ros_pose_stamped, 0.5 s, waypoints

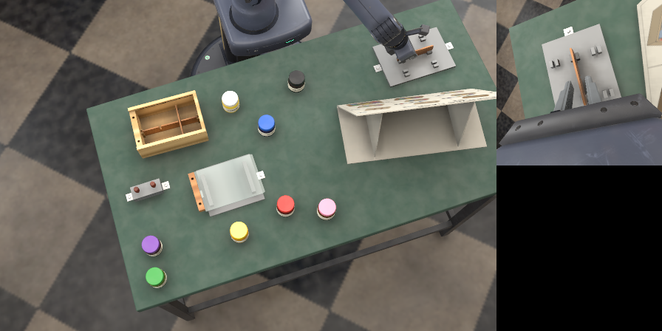R 380 412 52, -1 54 -84, 100 1 0, 26. Base. Camera 1132 -274 1652, -33 6 -94, 30 95 -5
pose: {position: {x: 0.3802, y: 0.4118, z: 0.0520}, orientation: {x: -0.676, y: -0.681, z: -0.198, w: 0.200}}
gripper: {position: 0.0258}
base: {forward: 0.0000, left: 0.0000, turn_left: 0.000}

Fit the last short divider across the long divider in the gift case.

pose: {position: {x: 0.3807, y: 0.4118, z: 0.0451}, orientation: {x: -0.677, y: -0.680, z: -0.199, w: 0.201}}
base: {forward: 0.0001, left: 0.0002, turn_left: 0.000}
